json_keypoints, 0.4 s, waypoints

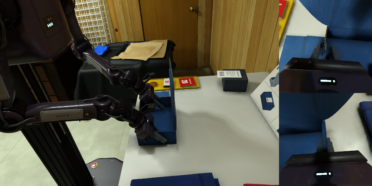R 463 -122 834, 64 0 -77, -1 -100 0, 9. L 464 112 827, 64 -1 -77, -1 -100 1, 36. Base. Camera 486 -655 1405, -13 83 -54, 99 6 -15
{"right": {"points": [386.2, -121.9, 925.9, 463.0, -107.7, 833.7, 462.8, -136.8, 833.6]}, "left": {"points": [387.2, 112.9, 919.2, 463.8, 83.7, 827.3, 464.3, 139.3, 826.8]}, "base": [0.0, 0.0, 0.000]}

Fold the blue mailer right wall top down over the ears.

{"right": {"points": [385.2, -122.2, 925.9, 462.6, -110.1, 834.2, 462.4, -134.5, 834.0]}, "left": {"points": [337.2, 115.1, 976.1, 414.1, 86.1, 884.3, 414.5, 141.6, 883.9]}, "base": [-0.1, 0.0, 0.000]}
